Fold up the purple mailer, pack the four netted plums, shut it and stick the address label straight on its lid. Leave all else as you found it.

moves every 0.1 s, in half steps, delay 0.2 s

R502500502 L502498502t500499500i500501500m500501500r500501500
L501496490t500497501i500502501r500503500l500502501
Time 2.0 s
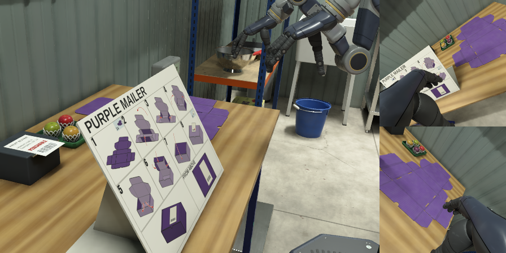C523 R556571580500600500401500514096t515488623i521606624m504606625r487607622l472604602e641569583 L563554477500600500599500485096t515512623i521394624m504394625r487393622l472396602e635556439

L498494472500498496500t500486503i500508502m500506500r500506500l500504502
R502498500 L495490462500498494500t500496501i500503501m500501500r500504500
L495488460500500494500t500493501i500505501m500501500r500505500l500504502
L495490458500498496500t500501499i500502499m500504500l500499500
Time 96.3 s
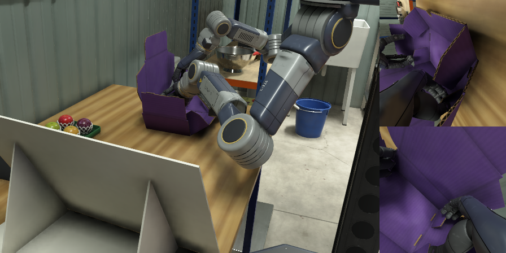C523 R506603586517599502403516518068t515505625i521589626m504585625r488590622l473590609e583573623 L483611539424564511469479407002t516462625i521445626m504447626r487451621l472449609e533585438

Rm500513502 L504496499t500504500i500496500m500496500r500496500l500496500
L504496499t500510500i500490500m500488500r500482501l500486500
Rm500514502 L501490497500498500500t500504500i500497500m500495500r500491500l500493500
L501460497t500507500i500493500m500491500r501491500l499489500
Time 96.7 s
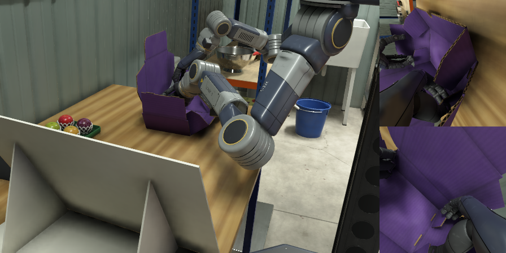C523 R506602586517599502403516518068t515505625i521589626m504586625r488590622l473590609e583573623 L484611539424564510470479407008t515465624i521441625m504443625r487447621l472445609e533586438

Rm500515501 L507430497501500497500t500503500i500497500m500497500r500496500l501494500
Rm500516501 L534434488504500494500t500505500i500495500m500495500r500494500l501493500
L559454476507498491500
Rm499517501 L573470466507498486500m500498500r500497500l500497500
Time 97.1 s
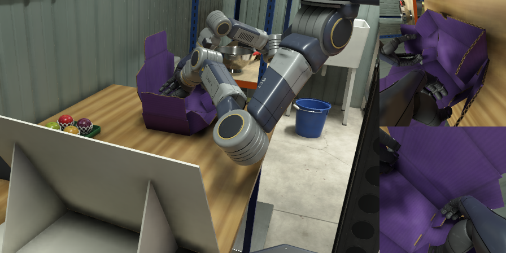C523 R506602586517599503403516518068t515505625i521589626m504586625r488590622l473590609e583573623 L486601538425565511470480407023t515472624i521434626m504434625r487434622l472432609e530583438

Rm499518501 L576482465509498485500
L575492467509498485500
Rm500518501 L567502473507498486500t500499500i500501500m500501500r500501500l500501500
L543524483505500491500
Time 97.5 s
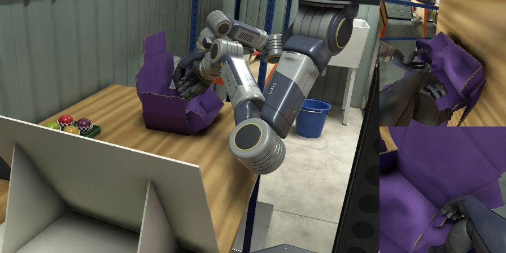C523 R506602586517599503403516518069t515505625i521589626m504587625r488590622l473590609e583573623 L502595531431571514470490405028t515474624i521432626m504432625r487431622l472429609e538585432

Rm500518500 L519544493r500503500l500503500
Rm500519500 L506554498t500495499i500503499m500501499
L501550502499500498500t500499500i500501500m500501500
Rm501518500 L500530500t500496499i500503499
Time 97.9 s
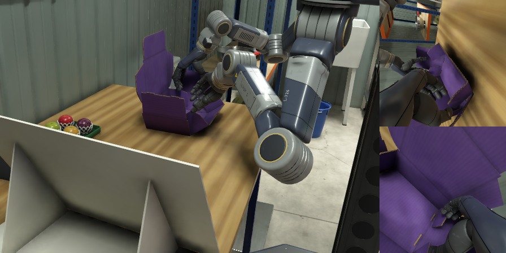C523 R506602586517599503403516519069t515505625i521589626m504588625r488590622l473590609e583573623 L510601528434574517470494405026t515473624i521433626m504433625r487433622l472431609e550587426

Rm501518500 L500510500t500493498i499504499m500502499
Lt500501500i500499500m500501500
Lt499500501i500501501m500504500r500505500l500505500
Lt499500502i500502501
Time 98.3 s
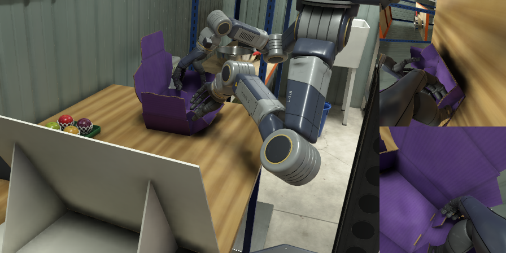C523 R506602586516599503403515519070t515505625i521589626m504589625r488590622l473590609e583572623 L510607528435574516470494405017t516467623i521437624m504435625r487434622l472432609e553586424

Lt500498501i500504500m500504500r500506500l500506500
Lt500496500i500505500m500504500r500506500l500506500
Lt500495500i500505500m500504500r500506500l500506500
Lt500495500i500505500m500505500r500506500l500506500
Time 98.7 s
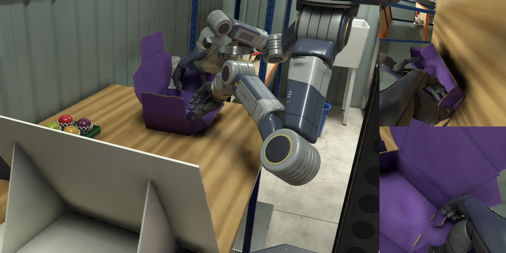C523 R506602586516599503403515519070t515505625i521589626m504590625r488590622l473590609e583572624 L510607528435574516470494405014t515468625i521439625m504439625r487440622l472438610e553586424

Rm500517501 Lt500495500i500506500m500505500r500506500l500506500
Lt500495500i500506500m500505500
Li500501500m500505500
L498502501t500498499i500503499m499500500r500503500l501503500
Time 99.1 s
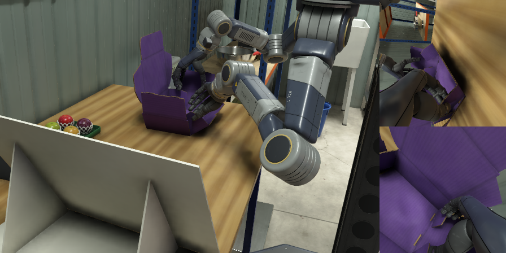C523 R506602586516599503403515519070t515505625i521589626m504590625r488590622l473590609e583572624 L510607528435574516470494405004t515463625i521444626m504444625r487447622l472446610e553586424

Lt501491496i499507497m500500499
Lt502484494i499511496m500502498
Rm500516501 Lt502480492i499513495m500504498
Li499514495
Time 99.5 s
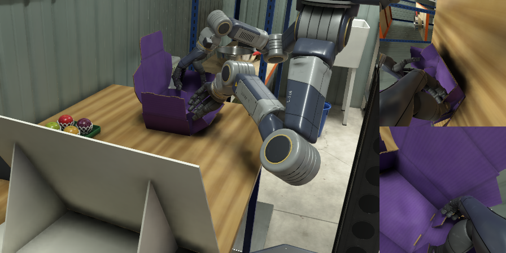C523 R506602586516599503403515519070t515505625i521589626m504590625r488590622l473590609e583572624 L510607528435574516470494405000t515461624i521445626m504447625r487451622l473449610e553586424

hold
Li499514494
hold
Lm501503498
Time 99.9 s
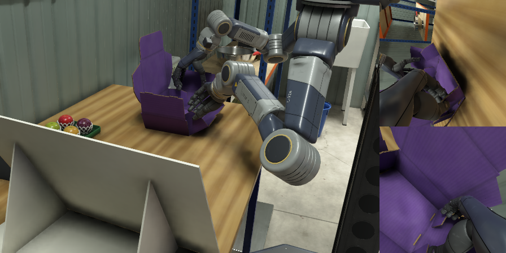C523 R506602586516599503403515519070t515505625i521589626m504590625r488590622l473590609e583572624 L510607528435574516470494405000t515459624i521445626m504447624r487451622l473449610e553586424

hold
L493498505497498493500t501485495i499512496m501503499
Rm501516502 L483498511489498478500t501487495i499511496m500502499
L477498518484498470500t501488496r501502499
L475498519482498466500t501488496i499510496
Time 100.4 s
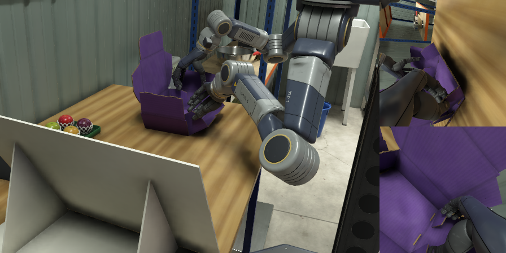C523 R506602586516599503403515519070t515505625i521589626m504590625r488590622l473590609e583572624 L510607528436576515470494405000t515459624i521445626m504447624r487451622l473449610e551587425

Rm500515501 L474502517482496466500t501488496i500509497
L472504516482496466500i500508497m500501500
Rm500516500 L471508514482496466500t502488496i500507498
L472510511484496466500
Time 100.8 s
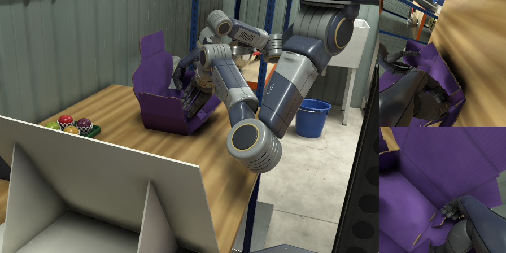C523 R506602586516599503403515519070t515505625i521589626m504589626r488590622l473590609e583572623 L505606531456590504470490405000t514461624i521447625m504447624r488450622l473449610e535586437

L472512511486494465500t502488496i499506498
L471516509486494465500
L473518509488494466500t502488496
L475520508488494466500
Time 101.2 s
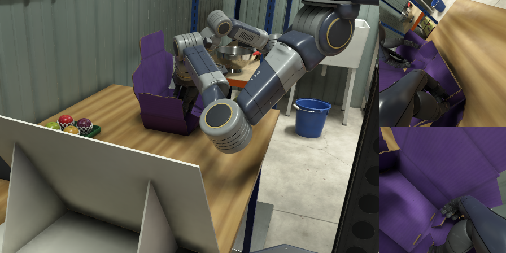C523 R506602586516599503403515519070t515505625i521589626m504589626r488590622l473590609e583572624 L500607533480598492470487406000t515461625i521448626m504447624r488450622l473449610e521579445

Rm500517500 L483518505491496471500
L493514503
hold
Li500504499
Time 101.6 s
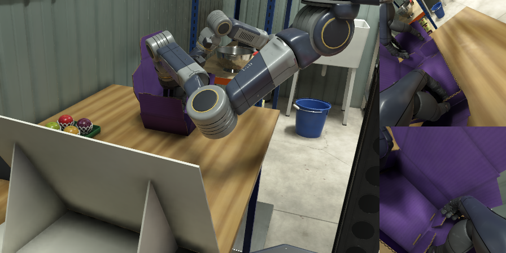C523 R506602586516599503403515519069t515505625i521589626m504588626r488590622l473590609e583572624 L496609535504599484470486406000t515462625i521448625m504447624r488450622l473449610e515575453

hold
R502516499498500501500m500517500e507502501
R504520499502504510500
R506522500502506516500m500518500
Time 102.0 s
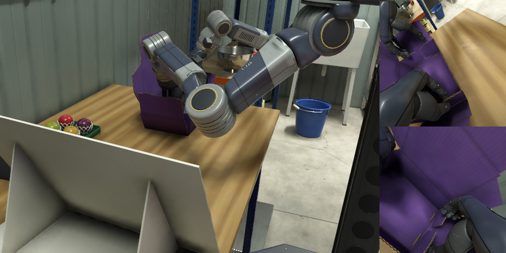C523 R506602586516599503403515519070t515505625i521589626m504589625r488590622l473590609e583573624 L496609535506599484470487406000t515462625i521448626m504447624r488450622l473449610e515575453

R508526499502502516500
R507524497501500513500
R504522499
Rt501501500i500501500m501507501
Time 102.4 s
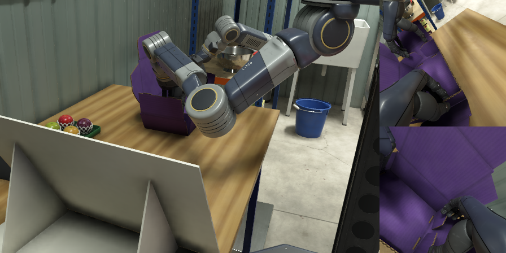C523 R506603585502600506402501521071t515505625i521589626m504591624r488590622l473590609e590576623 L496609535505599484470487406000t515462625i521448626m504447624r488450622l473449610e515575453

Rt501509500i500497500m501494501
Rt501519500i500492500m501488502
Rt502528498i500487500m501486502
Rt502519499m500490501
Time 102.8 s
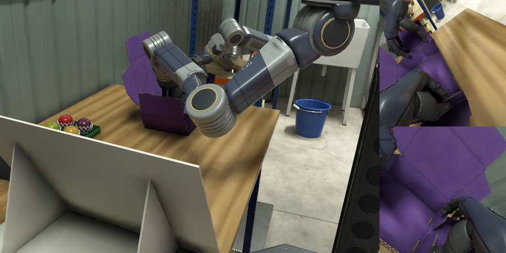C523 R506603585498600506402496521075t514504624i521589626m503599624r488590622l473590609e592578623 L496609535505599484470487406000t515462625i521448626m504447624r488450622l473449610e515575453

Rt501505500i500498500m500496501
Rt500491501i500505500m500501501
Rt500487501i500507500m500503501
Rt500485502i500506500m500504501
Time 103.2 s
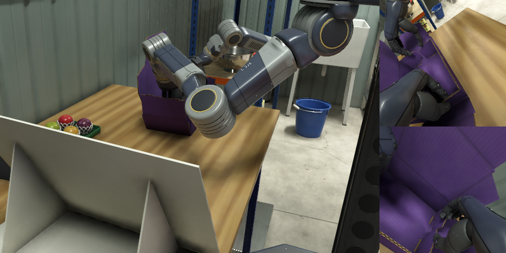C523 R506605585500600505402499521039t515527623i521577626m504584624r488590622l473590609e592578623 L496610535506599484470486406000t515461625i521447626m504447625r488450622l473449610e515575453

Rt500484502i500504500
Ri500503500m500505501
Rt500485501
Ri500502500
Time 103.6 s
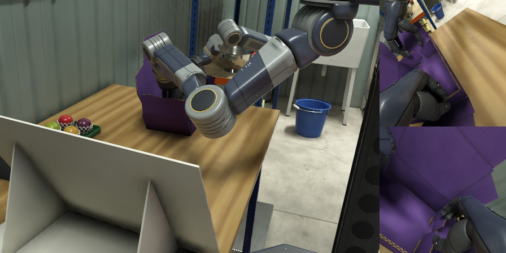C523 R506604585500600505402499521047t515522624i521585626m504584624r488590622l473590609e591578623 L496610535506599484470486406000t515461625i521447626m504447624r488450622l473449610e515575453

Rt500488500
hold
Rt500491500
hold
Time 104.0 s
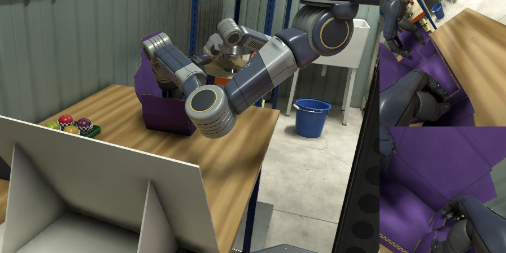C523 R506604585500600505402499521057t515515624i521588626m504586625r488590622l473590609e591578623 L496610535506599484470486406000t515461625i521447626m504447624r488450622l473449610e515575453

hold
hold
R504510499498500490500
R506506498497500482500i500501500
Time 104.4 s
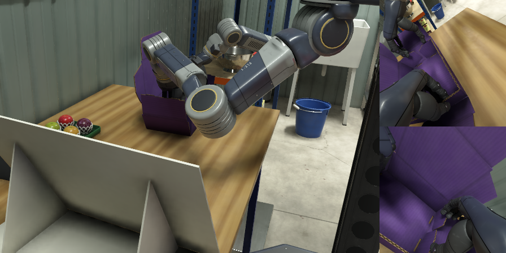C523 R506604585501600505402500521062t514510624i521588626m504587624r488590622l473590609e591578623 L496610535506599484470486406000t515461625i521447626m504447624r488450622l473449610e515575453

R508502499497500486500
R512504497t501498500m500503501
R512512497500500506500m500504501
R510516498505500517500
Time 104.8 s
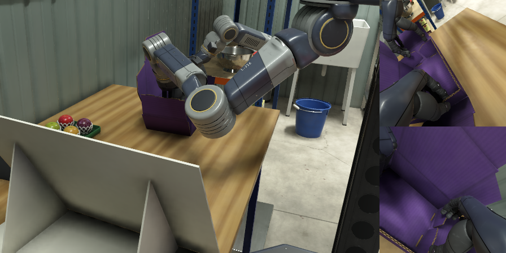C523 R507604585509600503403508521067t515506624i521589626m504587625r488590622l473590609e588576623 L496610535506599484470486406000t515461625i521447626m504447624r488451622l473449610e515575453

R508514499503500514500t500499500
Rm500502501
hold
Rm500500501
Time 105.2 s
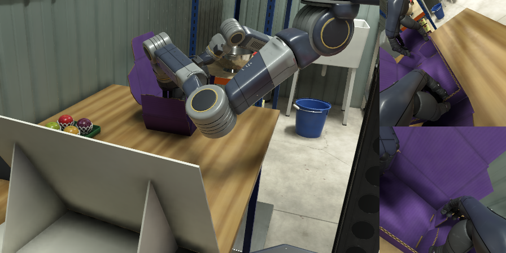C523 R508604584500600505402499521070t515505624i521589626m504591625r488590622l473590609e593579622 L496610534506599484470486406000t515461625i521447626m504447624r488451622l473449610e515575453

hold
R503518501499500498500
R497512499498496490500e486488508
R493502499498492484500t501499501 Le497494497
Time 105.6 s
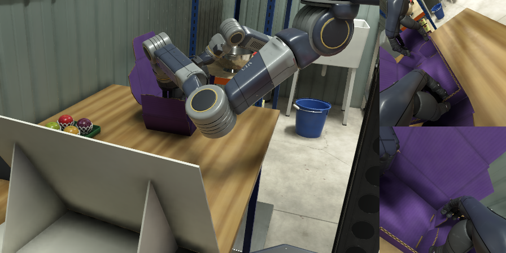C523 R508604584501600505402500521069t515505624i521589626m504589625r488590622l473590609e592578622 L496610535506599484470486406000t515461625i521447626m504447624r488451622l473449610e515575453

R489498500
R487498501499500503500m500507501
R496510500502500514500t500501500m500508501
R503520501504500520500m500509501
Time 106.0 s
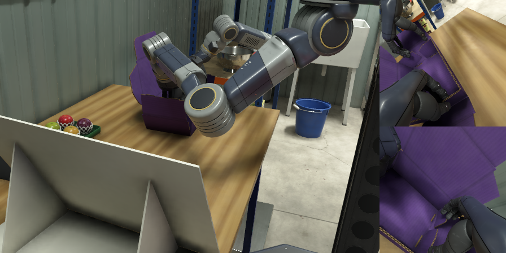C523 R506603584508600504402507518068t515504625i521589626m504584625r488590622l473590609e588575624 L496610535506599484470486406000t516461625i521447626m504447624r488451622l473449610e514575452

R504520499502500514500m500511501
Rm501511501
hold
Rt501501500
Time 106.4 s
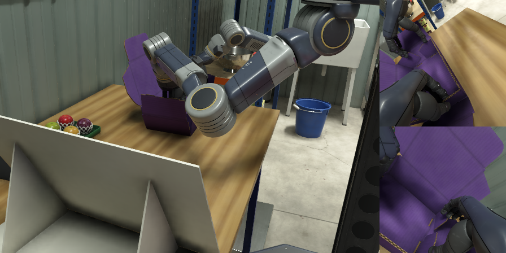C523 R506603584496600506402494518070t515504625i521589626m503589625r488590622l473590609e593578623 L496610534506599484470486406000t515461625i521447626m504447624r488451622l473449610e515574452

Rm501508502
Lt501491497i499504498
L500502500t500497499i500501499r500501500
Rt501502500 L499502498t500501500i500499500m500499500r500499500l500499500
Lt500502500i500498500m500497500r500497500l500497500
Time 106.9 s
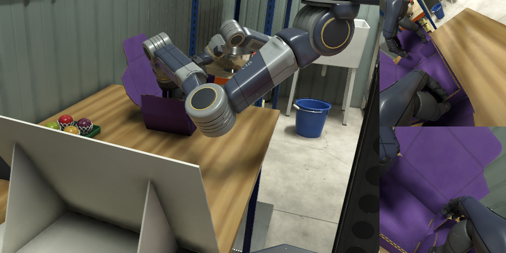C523 R506603584495600507402494518070t515503624i521589626m504589624r488590622l473590609e593578623 L496610535506599484470486406000t515462625i521447626m504447624r488451622l473449610e514575452

L501502497t500501500i500499500m500499500r500499500l500499500
Rm500508503 L501502497500498500500t500501500i500499500m500498500r500498500l500498500
Rt501503500 Lt500504500i500496500m500496500r500496500l500496500
L499500498t500509500i500485500m500490501r499485499l500488500
